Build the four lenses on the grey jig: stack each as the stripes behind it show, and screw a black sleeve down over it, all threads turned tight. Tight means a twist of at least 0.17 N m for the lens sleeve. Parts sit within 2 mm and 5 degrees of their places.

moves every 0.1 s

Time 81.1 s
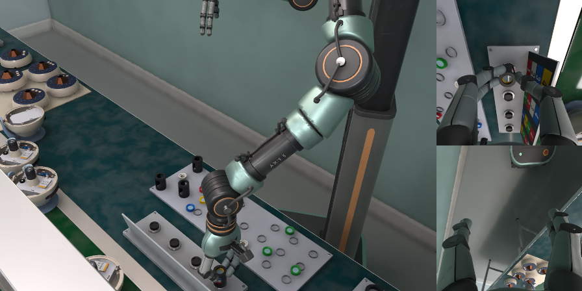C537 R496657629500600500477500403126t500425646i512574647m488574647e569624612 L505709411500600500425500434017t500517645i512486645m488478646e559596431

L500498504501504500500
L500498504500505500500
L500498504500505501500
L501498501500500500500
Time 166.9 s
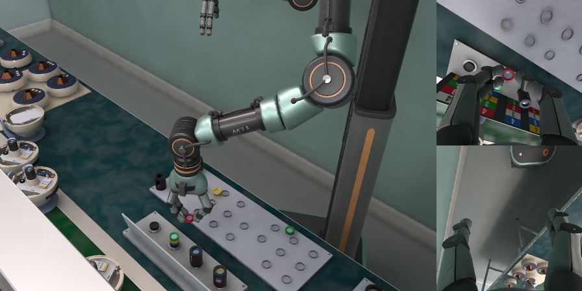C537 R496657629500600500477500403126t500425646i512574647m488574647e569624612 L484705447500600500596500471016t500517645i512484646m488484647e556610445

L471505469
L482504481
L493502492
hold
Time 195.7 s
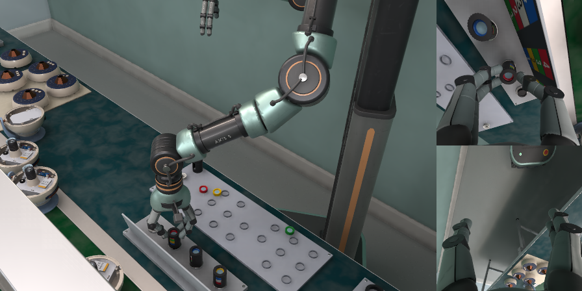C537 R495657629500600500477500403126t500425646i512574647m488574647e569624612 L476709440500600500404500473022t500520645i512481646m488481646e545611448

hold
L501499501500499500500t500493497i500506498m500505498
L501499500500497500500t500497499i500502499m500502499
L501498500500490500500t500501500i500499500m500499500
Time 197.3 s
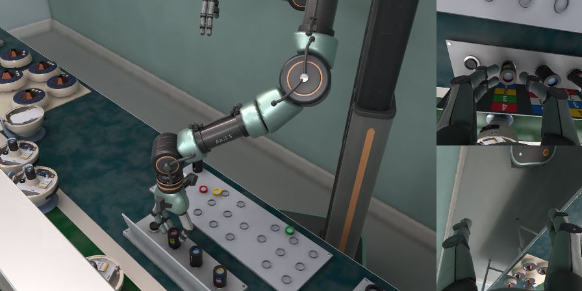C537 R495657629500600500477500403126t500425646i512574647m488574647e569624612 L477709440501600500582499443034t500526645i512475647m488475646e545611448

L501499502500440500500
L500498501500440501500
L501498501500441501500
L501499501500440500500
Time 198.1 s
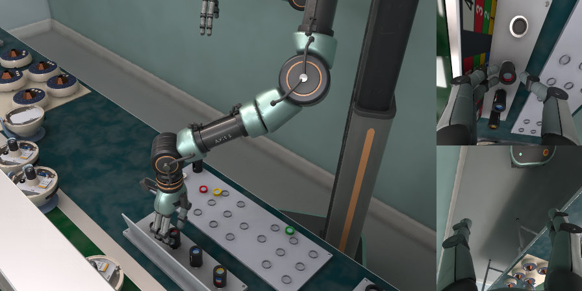C537 R495657629500600500477500403126t500425646i512574647m488574647e569624612 L476709441500600500546500589034t500526645i512475647m488475646e545611449

L500498500500441500500
L500499500500440500500
L500499500500441500500
L500499500500440500500
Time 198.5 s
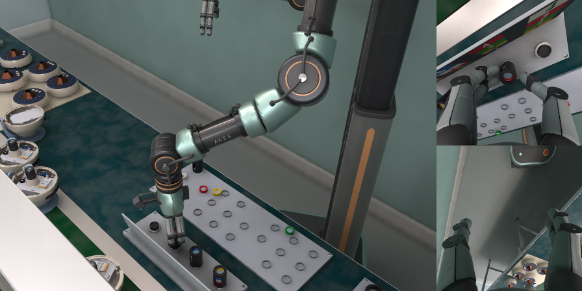C537 R496657629500600500477500403126t500425646i512574647m488574647e569624612 L476709440500600501464499593034t500526645i512475647m488475646e545611449

L500498500500441500500
L501498500499443500500
L501499500499460500500
L501499500500482500500
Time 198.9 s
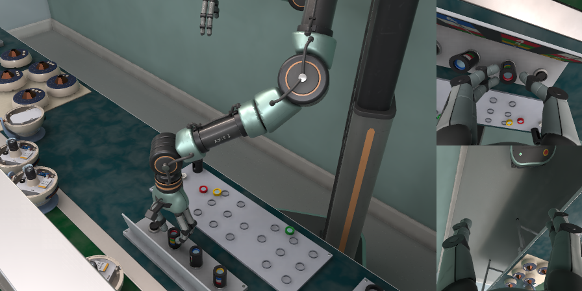C537 R496657629500600500477500403126t500425646i512574647m488574647e569624612 L476709440500600500414500551034t500526645i512475647m488475646e545611449

hold
hold
L501499501500501500500t500498500i500502500m500502500
L501499501500504500500t500490500i500510500m500510500
L501499501500513500500t500494499i500505499m500505499
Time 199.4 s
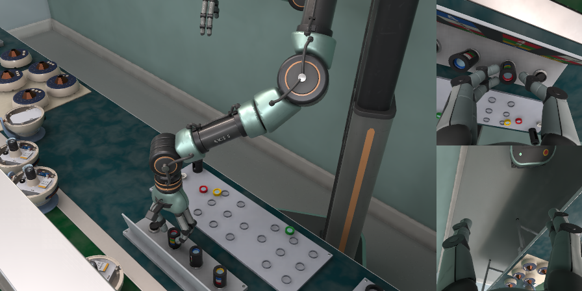C537 R495657629500600500477500403126t500425646i512574647m488574647e569624612 L476709440500600500414500552029t500524645i512477647m488477646e544611449

L501499501500524500500t500498500i500502500m500502500
L501498502500540500500t500496499i500503499m500503499
L501498502500551501500t500485495i500512497m500511497
L502499501500558501500t500475489i500520492m500519493
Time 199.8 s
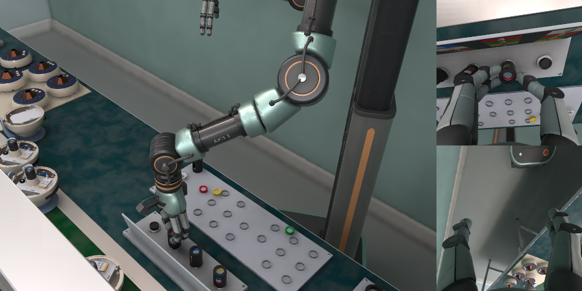C537 R496657629500600500477500403126t500425646i512574647m488574647e569624612 L476709440500600500450500587022t500519645i512480647m488480646e545611449

L502499501500560500500t500474487i500523491m500522492
L502498501500559500500t500474487
L502498501500560500500
L502498501500560500500
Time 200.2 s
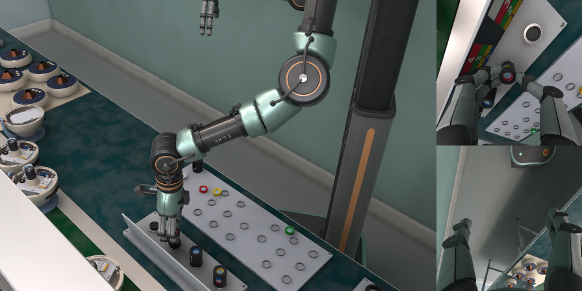C537 R495657629500600500477500403126t500425646i512574647m488574647e569624612 L476709441500600500533500594019t500518645i512481646m488481646e545611449

L502498501500559500500
L502498500500558500500
L501498500500559500500
L501498500500559500500
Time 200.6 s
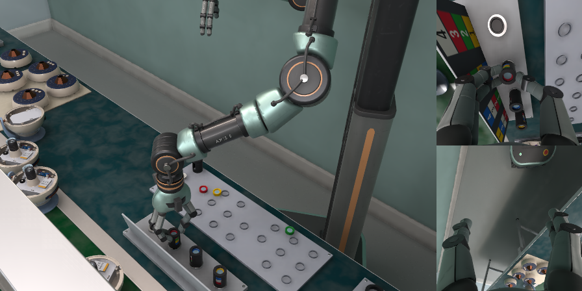C537 R495657629500600500477500403126t500425646i512574647m488574647e569624612 L477709440500600500592500539019t500518645i512481646m488481646e545611449

L501498500501560500500
L501498500501560500500
L501499500500559500500
L501498500500560500500
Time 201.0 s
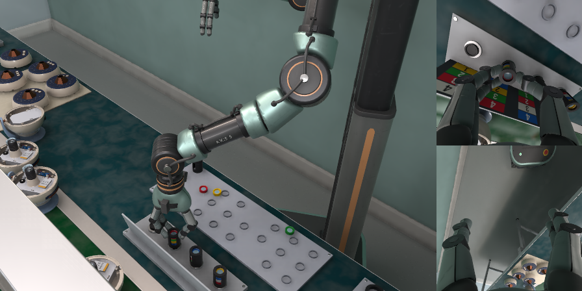C537 R495657629500600500477500403126t500425646i512574647m488574647e569624612 L477709440500600500590500457019t500518645i512481646m488481646e545611448

L501498501500557500500
L501498501500544500500
L501498501500531500500
L501498501500524500500
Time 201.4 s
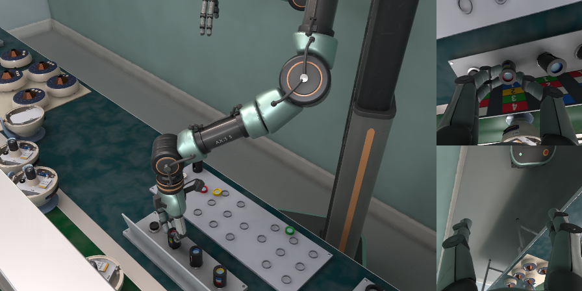C537 R495657629500600500477500403126t500425646i512574647m488574647e569624612 L477709439500600500546500411019t500518645i512481646m488481646e545611448

L501498501500523500500
L501498501500523500500
L501498501500522500500
L501498501500522500500
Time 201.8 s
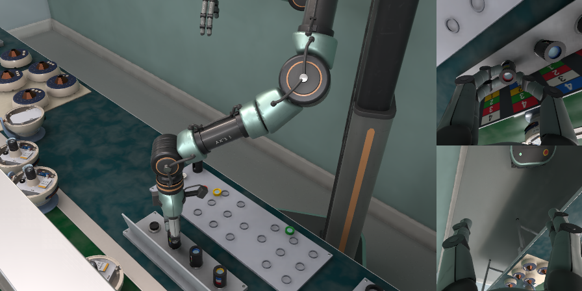C537 R495657629500600500477500403126t500425646i512574647m488574647e569624612 L477709439500600500515500401020t500518645i512481646m488481646e545611448

L501498501500521500500
L501498501500517500500
L501498502500512500500
L501498502499509500500
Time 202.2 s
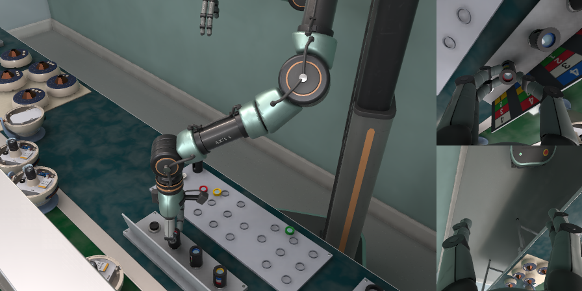C537 R495657629500600500477500403126t500425646i512574647m488574647e569624612 L476709439500600500492500400020t500518645i512482646m488481646e545611448

L501498502499508500500
L501498501500508500500
L501499501500499500500
hold
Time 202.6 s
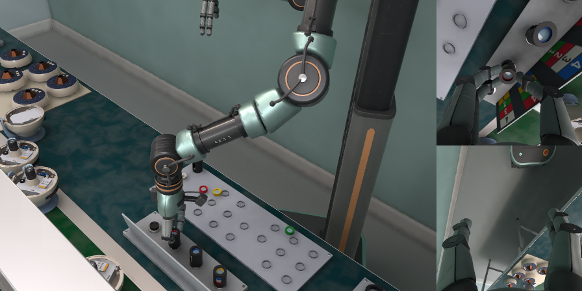C537 R495657629500600500477500403126t500425646i512574647m488574647e569624612 L476709439500600500485500401020t500518645i512481646m488482646e545611448

L502498501
hold
hold
Lt500481492i500516494m500515494
L502497501t500494498i500505499m500505499
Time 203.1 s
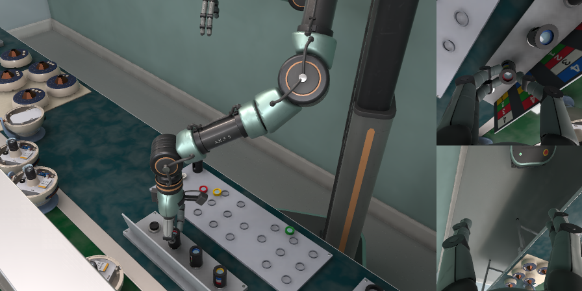C537 R495657629500600500477500403126t500425646i512574647m488574647e569624612 L476709439500600500488500401020t500519645i512481646m488482646e545611448

Lt500501500i500499500m500499500
Lt500502500i500498500m500498500
Lt500502500i500497500m500496500
L501497500t500503500i500496500m500495500
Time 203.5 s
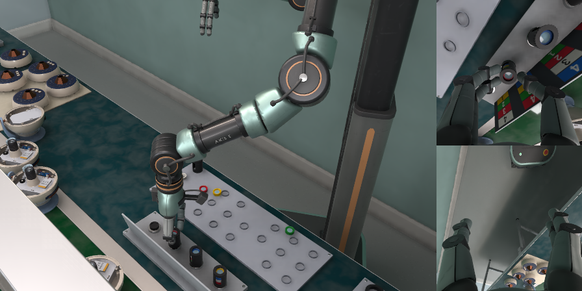C537 R495657629500600500477500403126t500425646i512574647m488574647e569624612 L476709439500600500488500401027t500522645i512478647m488478647e545611448

L501494500t500506500i500494500m500493500
L501491501i500496500m500495500
L502487503500499500500m500497500
L504484507500498500500
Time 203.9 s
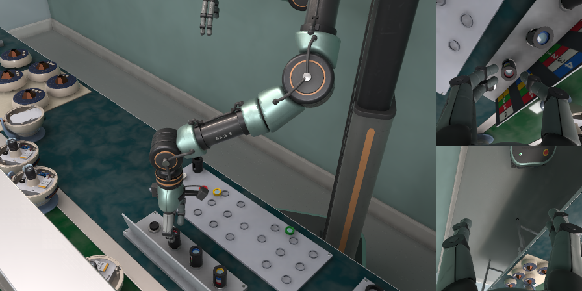C537 R496657629500600500477500403126t500425646i512574647m488574647e569624612 L477705440500600500488500401037t500528645i512474647m488473647e546610446

L511487518500496500500
L519492531500494501500
L527498545500491500500
L531503553500489500500
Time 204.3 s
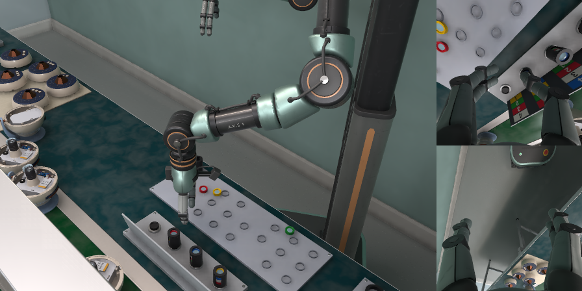C537 R496657629500600500477500403126t500425646i512574647m488574647e569624612 L485703454500600499498499400037t500528645i512474647m488473647e555610446

L532511557500487500500
L532518557500487500500
L531522554500488500500
L530522550501490500500
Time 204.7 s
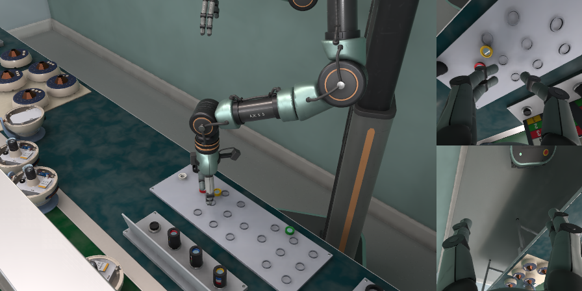C537 R496657629500600500477500403126t500425646i512574647m488574647e569624612 L497711477500600499516499401037t500528645i512474647m488473647e567618461

L523517539501492500500
L515511525500495500500
L508506512500497500500
hold
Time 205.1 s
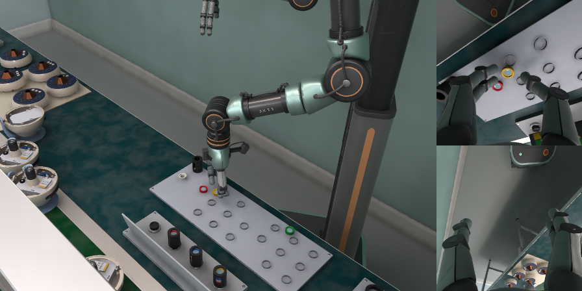C537 R496657629500600500477500403126t500425646i512574647m488574647e569624612 L503715487500600500523500403037t500528645i512474647m488473647e572621473

hold
hold
hold
hold
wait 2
